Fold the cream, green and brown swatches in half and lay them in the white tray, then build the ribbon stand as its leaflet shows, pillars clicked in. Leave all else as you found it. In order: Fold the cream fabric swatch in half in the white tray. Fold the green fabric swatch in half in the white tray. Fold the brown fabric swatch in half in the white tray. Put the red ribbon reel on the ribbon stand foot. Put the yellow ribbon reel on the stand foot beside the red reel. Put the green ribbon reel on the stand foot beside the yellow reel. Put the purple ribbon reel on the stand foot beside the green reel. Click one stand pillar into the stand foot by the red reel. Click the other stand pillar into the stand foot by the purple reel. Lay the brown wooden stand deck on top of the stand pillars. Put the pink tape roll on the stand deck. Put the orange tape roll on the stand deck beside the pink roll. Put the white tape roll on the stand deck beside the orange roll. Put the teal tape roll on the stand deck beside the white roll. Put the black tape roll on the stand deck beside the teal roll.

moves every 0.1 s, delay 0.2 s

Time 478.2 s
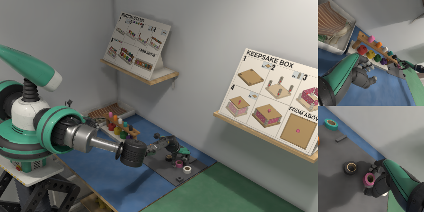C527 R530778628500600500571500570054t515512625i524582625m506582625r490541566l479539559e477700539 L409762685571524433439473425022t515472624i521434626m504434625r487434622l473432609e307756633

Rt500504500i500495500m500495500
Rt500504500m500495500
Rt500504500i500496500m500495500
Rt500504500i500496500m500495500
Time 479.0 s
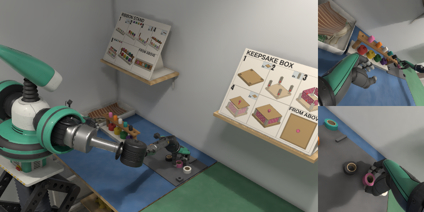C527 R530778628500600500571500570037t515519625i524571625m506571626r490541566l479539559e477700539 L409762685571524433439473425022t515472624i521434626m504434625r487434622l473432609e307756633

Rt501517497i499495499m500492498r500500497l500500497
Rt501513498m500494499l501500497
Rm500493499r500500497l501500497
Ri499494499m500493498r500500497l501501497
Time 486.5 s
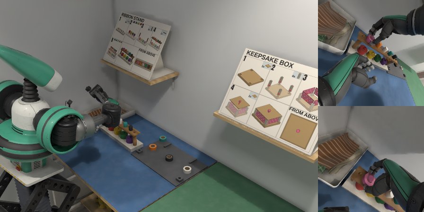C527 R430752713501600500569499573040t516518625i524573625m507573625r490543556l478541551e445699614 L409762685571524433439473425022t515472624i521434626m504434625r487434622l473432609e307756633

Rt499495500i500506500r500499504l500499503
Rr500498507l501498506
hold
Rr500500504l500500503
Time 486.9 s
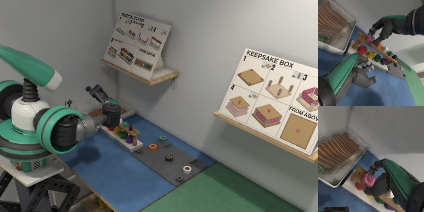C527 R430752713501600500569499573051t516513625i524580625m507580625r490541560l478540554e445699614 L409762685571524433439473425022t515472624i521434626m504434625r487434622l473432609e307756633

Rr500500502l500500502
Rr500500502l500500502
hold
Rr500500502
Rl500500501
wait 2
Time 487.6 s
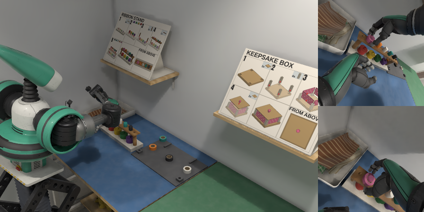C527 R430752713501600500569499573052t515513625i524580625m507580625r490541566l478539559e445699614 L409762685571524433439473425022t515472624i521434626m504434625r487434622l473432609e307756633

R500489500t500498500i500502500m500502500
R502478498500500501500
R511475489e517488491
R522481477e529490481
R531489468e537495471
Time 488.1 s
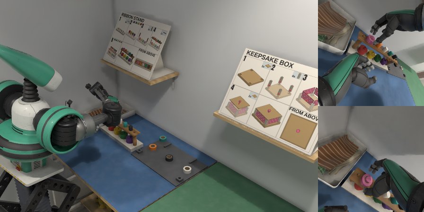C527 R431746711501600500569499573055t515511625i524582625m507582625r490541566l478540560e448697613 L409762685571524433439473425022t515472624i521434626m504434625r487434622l473432609e307756633

R536495462e538501465
R539499460e537501460
R539500459e533500458
R538500459e530498456
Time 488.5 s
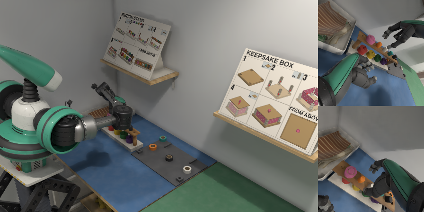C527 R445743697501600501569499573055t515511625i524582625m507582625r490541566l478540560e463696599 L409762685571524433439473425022t515472624i521434626m504434625r487434622l473432609e307756633

R538500459
R539500460
R539500460
R538500460
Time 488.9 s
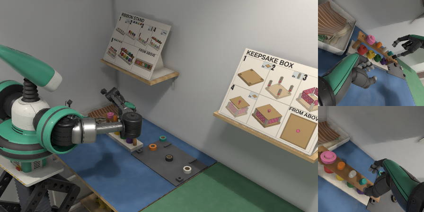C527 R461743680500600500569499573055t515511625i524582625m507582625r490541566l478540560e474695581 L409762685571524433439473425022t515472624i521434626m504434625r487434622l473432609e307756633

R538501462e512495455
R540508471500501500500
R542517482500502500500
R544526492500503500500
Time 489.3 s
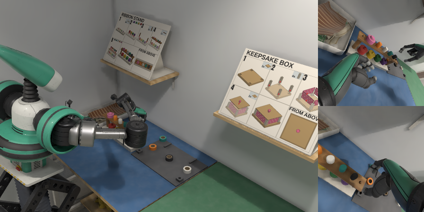C527 R476744666500600500569500573055t515511625i524582625m507582625r490541566l478540560e479694563 L409762685571524433439473425022t515472624i521434626m504434625r487434622l473432609e307756633

R542531499500503500500
R530540503
R516547505e496515510
R506544505500500499500e495514510
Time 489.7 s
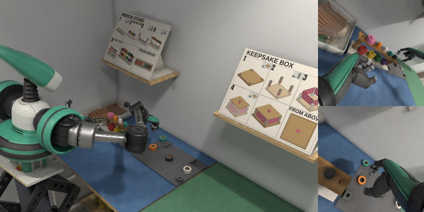C527 R492757664499600500571501570056t515511625i524582625m507582625r490541566l478540560e478699561 L409762685571524433439473425022t515472624i521434626m504434625r487434622l473432609e307756633

R503532504e496511509
R501517502
R500507501
hold
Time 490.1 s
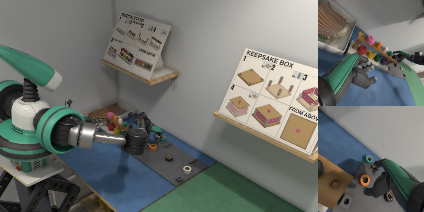C527 R495771665500600500571500570056t515511625i524582625m507582625r490541566l478540560e477703564 L409762685571524433439473425022t515472624i521434626m504434625r487434622l473432609e307756633

hold
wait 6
R500503500
R500506500
R500512500
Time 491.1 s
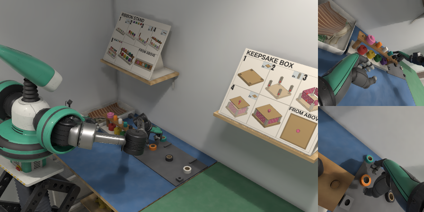C527 R494771666500600500571500570056t515511625i524582625m507582625r490541566l478540560e477703564 L409762685571524433439473425022t515472624i521434626m504434625r487434622l473432609e307756633

R501514501
R501513501
R500509500
R500505499
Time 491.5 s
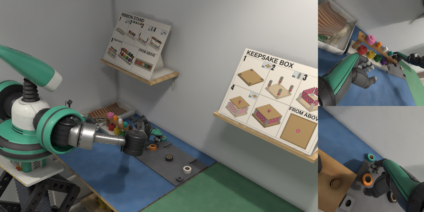C527 R495776666500600500571500570056t515511625i524582625m507582625r490541566l478540560e476706565 L409762685571524433439473425022t515472624i521434626m504434625r487434622l473432609e307756633

hold
hold
hold
Rt500505500i500495500m500495500
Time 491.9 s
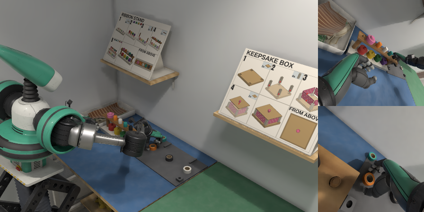C527 R495778666500600500571500570056t515511625i524582625m507582625r490541566l478540560e476706565 L409762685571524433439473425022t515472624i521434626m504434625r487434622l473432609e307756633

hold
Rt500505500i500495500m500495500
Rt500504500i500495500m500495500
Rt500504500i500495500m500495500
Rt500504500i500495500m500495500
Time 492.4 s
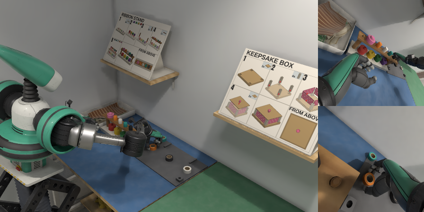C527 R495778666500600500571500570044t515517625i524576625m507576625r490541566l478540560e476706565 L409762685571524433439473425022t515472624i521434626m504434625r487434622l473432609e307756633

Rt500504500i500495500m500495500
Rt500501500i500495500m500495500
Rt500503500i499499500m500499500
Rt500511498i499497499m499497499r500500498l501500498
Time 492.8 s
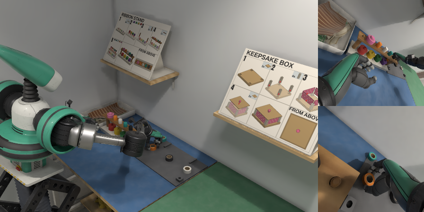C527 R495778666500600500571500570037t515519625i524571626m507571626r490541566l478540560e476706565 L409762685571524433439473425022t515472624i521434626m504434625r487434622l473432609e307756633

Rt501518496i499495498m499495497r500500497
Rt501519496i499492498m500493497l501500497
Ri499490498m500491497r500500497
Rr500500497l500500498
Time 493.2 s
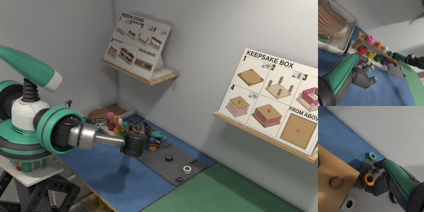C527 R495778666500600500571500570035t515522624i524571625m506571625r490541564l479540557e476706565 L409762685571524433439473425022t515472624i521434626m504434625r487434622l473432609e307756633

Rl500500498
Rr500500497l500500498
hold
R500498500r499500497l500501498
R500490500
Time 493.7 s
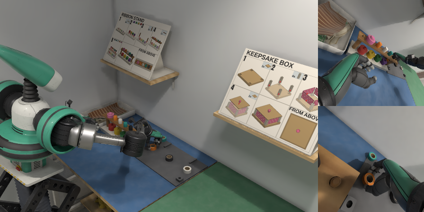C527 R495778666500600500571500570034t515521624i524571625m506570625r491541560l479540554e476706565 L409762685571524433439473425022t515472624i521434626m504434625r487434622l473432609e307756633

R500478500
R504464497500499500500r500501498l500501498
R505455492500497500500e507479486
R497453488500497500500
